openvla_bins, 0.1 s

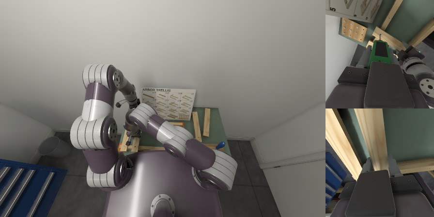R -199 223 868, -1 55 83, 100 5 -2, 44. L -195 20 819, -1 56 83, 30 79 -53, 46. Base. Camera 905, 0 -56 -83

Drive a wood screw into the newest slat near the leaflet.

128 128 128 128 128 128 93 128 128 128 128 128 128 99 128 128 128
